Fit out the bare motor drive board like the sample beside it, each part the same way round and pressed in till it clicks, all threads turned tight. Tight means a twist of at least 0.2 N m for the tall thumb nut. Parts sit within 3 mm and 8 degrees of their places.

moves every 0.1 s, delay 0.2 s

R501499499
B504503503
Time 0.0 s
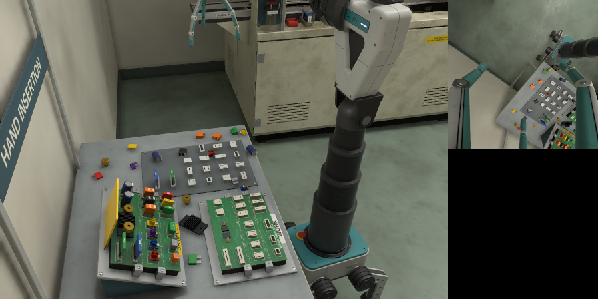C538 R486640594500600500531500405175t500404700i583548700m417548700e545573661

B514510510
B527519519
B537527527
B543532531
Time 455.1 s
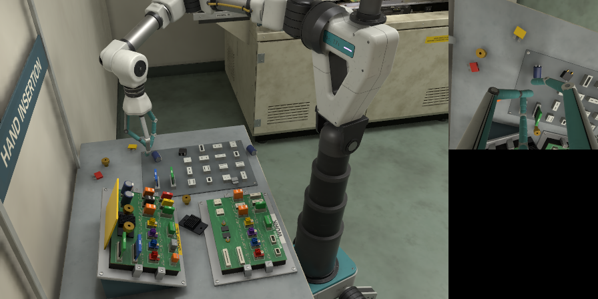C538 R432703516501600498599499488035t500519687i523514699m477513699e472604592

R484499529501546500500e507497510
R485499527501544500500
R486499526501541500500
R488499525501539500500
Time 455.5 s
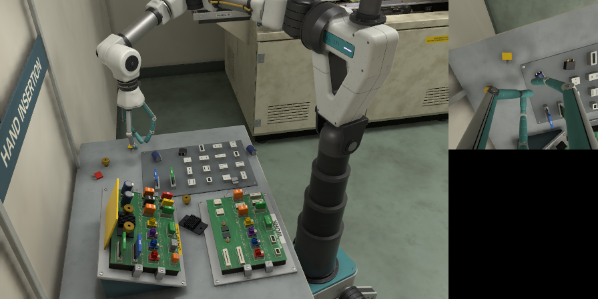C538 R425703526500600499578499437035t500519687i523514699m477513699e475603595

R489499524501536500500
R491498522501533500500e505499506
R492498520501530500500e503498504
R493498517501527500500e503497504
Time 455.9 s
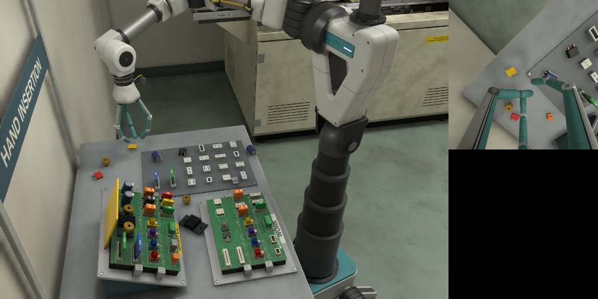C538 R421703533500600499548499412035t500519687i523514699m477513699e477603598

R494498515500524500500e503500504
R495499513500520501500e503500504
R496499512500517501500
R498498509500514500500
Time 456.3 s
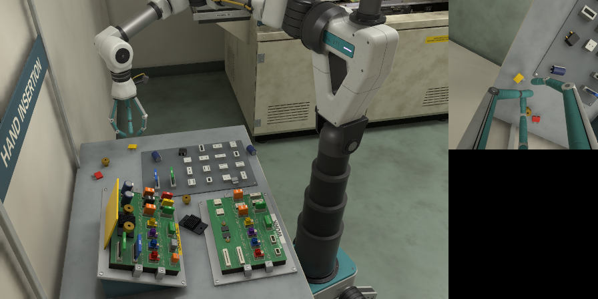C538 R418703540501600500513500401035t500519687i523514699m477513699e478602600

R499498507500511500500
R500498504500507500500
hold
hold
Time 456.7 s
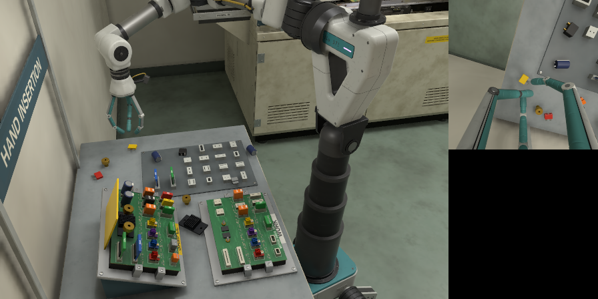C538 R416703543500600500496500400035t500519687i523514699m477513699e479602601

hold
R501501500
R501511500
R502523500
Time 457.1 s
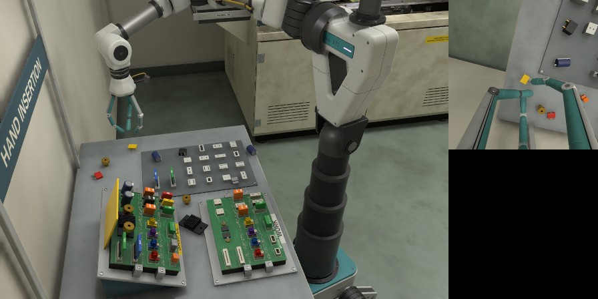C538 R416703544500600500493500400035t500519687i523514699m477513699e479602601

R502529499
R502528499
R502519499
R502510500
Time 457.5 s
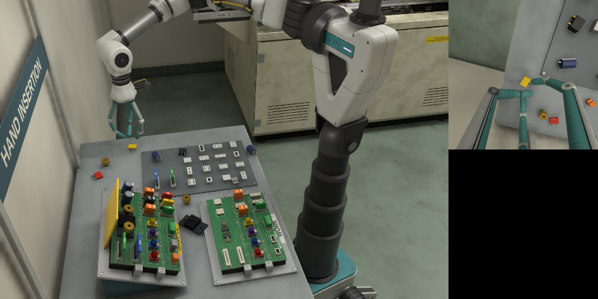C538 R416710544500600500493500400035t500519687i523514699m477513699e478604600

hold
hold
hold
hold
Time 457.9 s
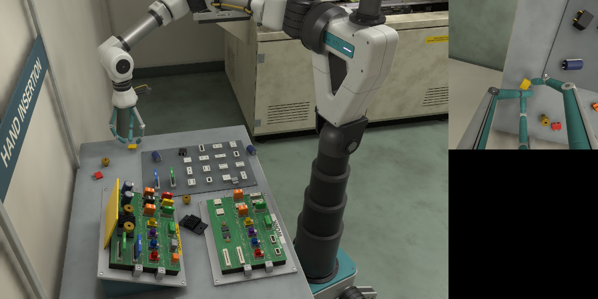C538 R416714544500600500493500400035t500519687i523514699m477513699e477605599

Rt500476511
hold
Rt500477509
Rt500487503
hold
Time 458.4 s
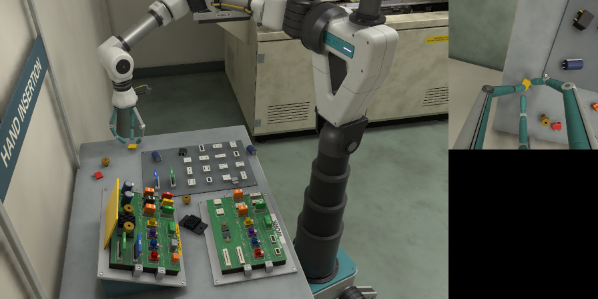C538 R416714544500600500493500400023t500500696i523514699m477513699e477605599

hold
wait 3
R501503499
R501508499
R501513499
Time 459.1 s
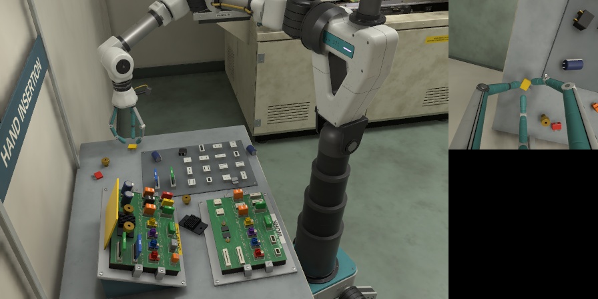C538 R416714544500600500493500400031t500487699i523514699m477513699e477605599

R501514500501499500500
R501512500
R501509500
R501505499500500501500
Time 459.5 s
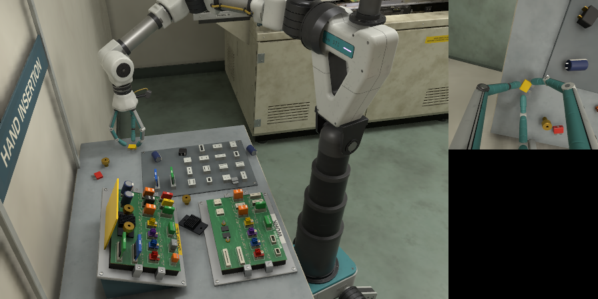C538 R416718544500600500493500400031t500487699i523514699m477513699e476607598

hold
hold
hold
R502499500
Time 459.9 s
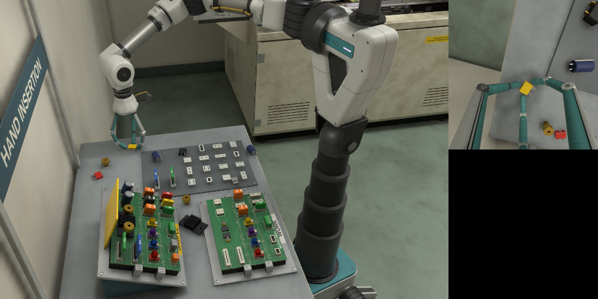C538 R415721544500600500494500400031t500487699i523514699m477513699e476608597

hold
hold
R501500500t500504500i498498501m503498501
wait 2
Rt500504500m504498500
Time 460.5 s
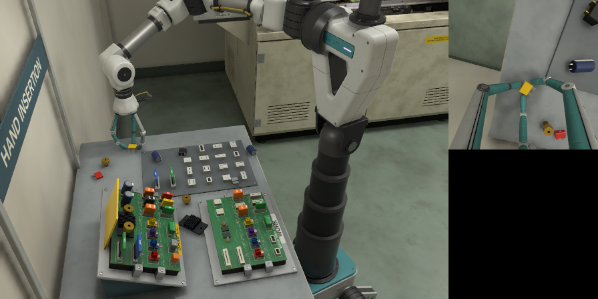C538 R415721544500600500493500400029t500489699i523513700m478512700e476608597

Rt500505499m504498500
R502500500m505498500
Rt500504499m505498500
Rt500505499m506497499
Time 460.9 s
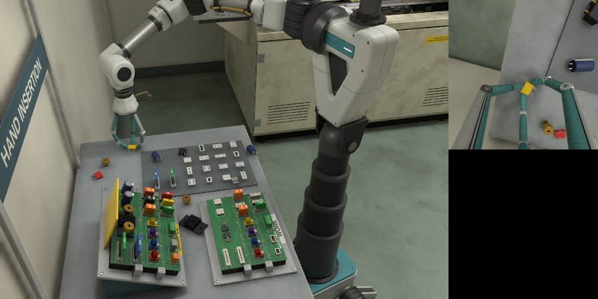C538 R415721544500600500493500400023t500494699i522512700m481511700e476608597

hold
hold
R502497500
R502493500
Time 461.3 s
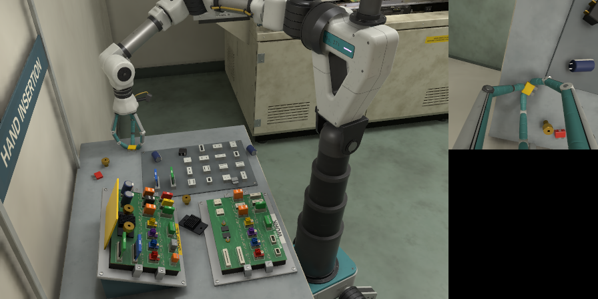C538 R415721544499600500493500400020t500497699i522512700m482510700e476608597

R502489500
R501486499t500498500
R501489499t500497500m505497499
Rt500497500
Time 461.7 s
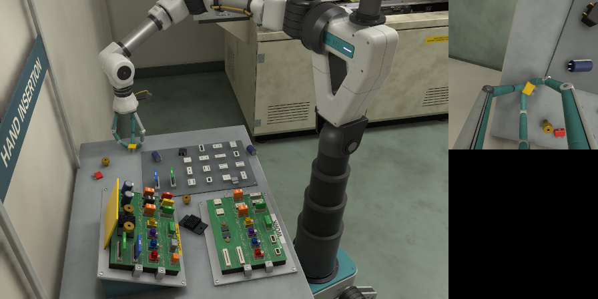C538 R415719544500600500493500400020t500497699i523513700m483510700e476607598

R502497500i497499499m504499499
Rt500501500
Rt500502500
hold
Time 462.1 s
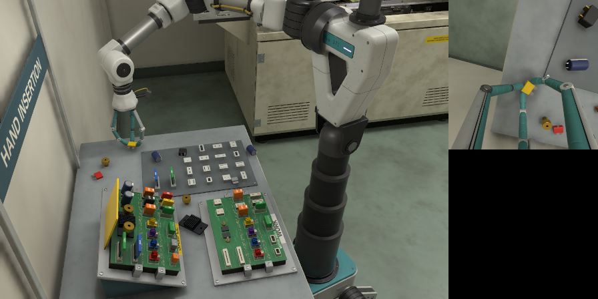C538 R415717544500600500493500400021t500494699i523512700m484508700e476607598

Rt500502500i494498499m501501499
Rt500503499m500502499
Rt500504499
Rt500504499m502501499
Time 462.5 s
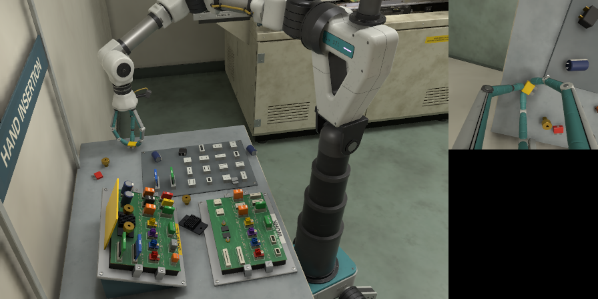C538 R415717544500600500493500400020t500495699i523512700m483509700e477607598

Rm505499499
Rt500501500m506497498
hold
hold
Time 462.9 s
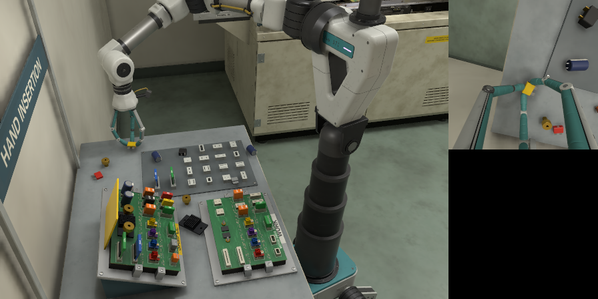C538 R415717544500600500493500400019t500498698i522512700m483511700e477607598

hold
hold
R505485497500497500500e501493502
R511474495500493500500
R523472489500484500500
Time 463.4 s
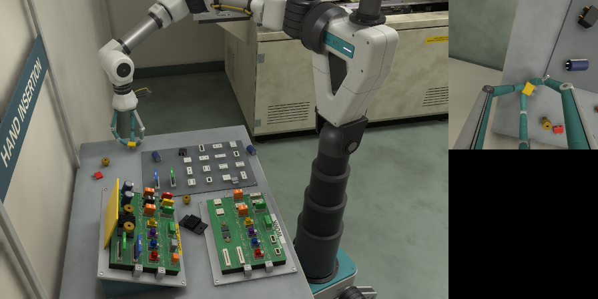C538 R415717544500600500493500400019t500497699i522512700m483510699e477607598

R536481484500475500500
R545490480499469500500
R549494477499466500500
R550495477499465500500
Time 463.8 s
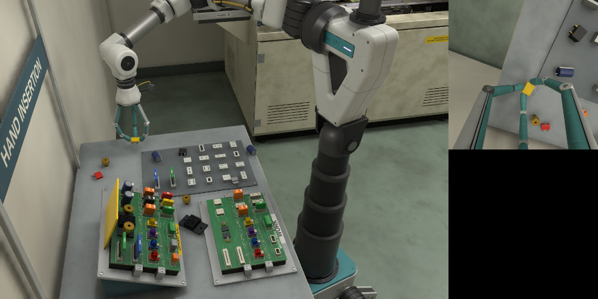C538 R421710542500600500507500400019t500497699i522512700m483510699e479603601

R551495476499464500500
R550496477500464500500
R551496477500464500500e505497505
R551496477500464501500
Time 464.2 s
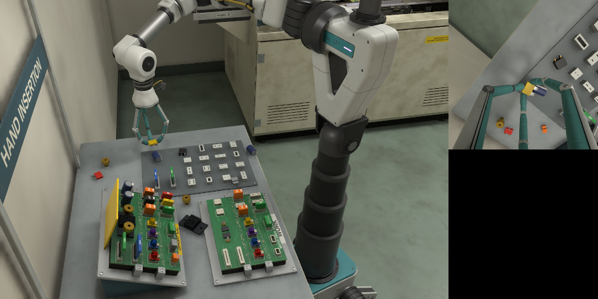C538 R434709536499600499540499408019t500497699i522512700m483510699e482603605

R551496477499464501500
R551496477499464500500
R550495477499464500500
R550495477500464501500
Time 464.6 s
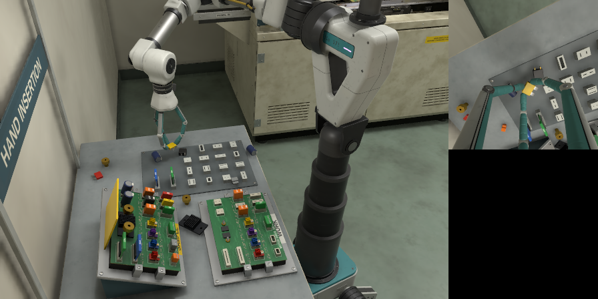C538 R452708528499600498576500435019t500497699i522512700m483510699e482602606

R550496476500464501500e493496492
R551496477500464501500e491494489
R551496477499464501500
R550496477499464501500
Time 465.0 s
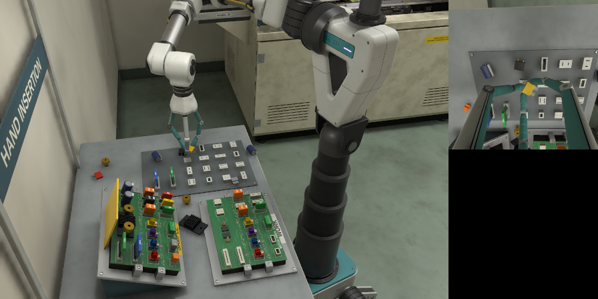C538 R466707521499600497594500465019t500497699i522512700m483510699e481602604

R549497477499465501500
R544504480500469501500
R536512483500475500500
R524521489500484500500
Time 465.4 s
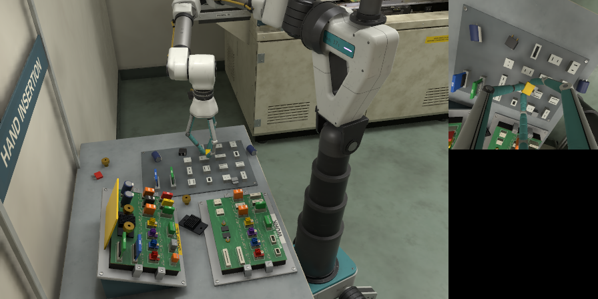C538 R484706514498600496600502509019t500497699i522512700m483510699e476600597

R513526494e492511488
R506522498e495508494
hold
R502506500
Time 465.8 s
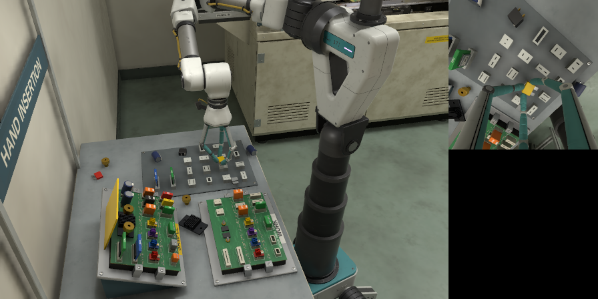C538 R493712509499600496595502531019t500497699i522512700m483510699e471602589

R501501500500500501500
hold
hold
hold
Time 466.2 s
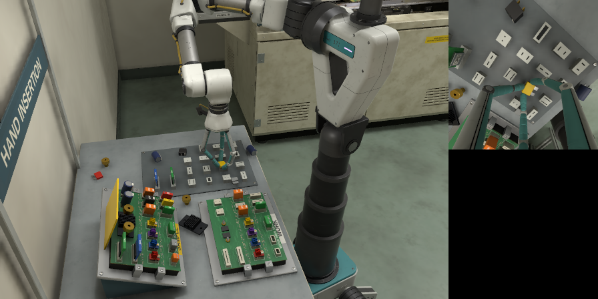C538 R493715509499600496595502532019t500497699i522512700m483510699e470603588

Rt500498499i503502500m496502500
Ri504503500m497502499
Rt500498499i504502500
Rt500496500i502501500m496502500
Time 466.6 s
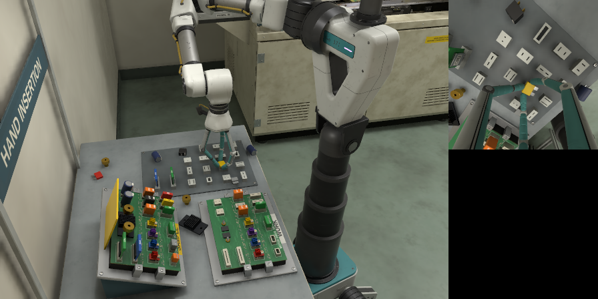C538 R493715509498600496595503532020t500496699i522512700m483511699e470603588

Rt500495501i500500499m494503501
Rt500494501i499500499m495502501
Rt500494501
Rt500495501
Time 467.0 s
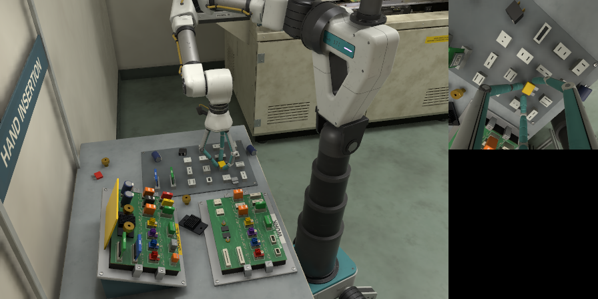C538 R493715509498600496595503532029t500493698i526515700m479513699e470603588

hold
hold
R502486497499501498500t500499500
R502476494498503496500
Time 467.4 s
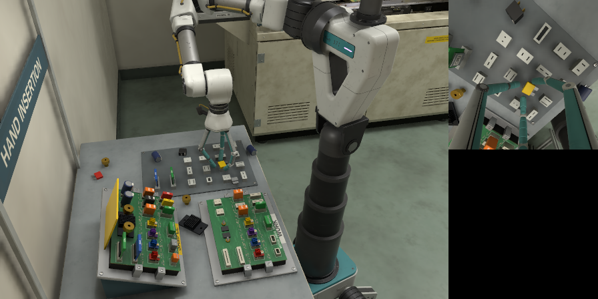C538 R493715509498600496595503532035t500485700i525514700m475514699e470603588

R502476486496507489500
R503485479494512483500
R502495473493516477500
R502500470493518474500
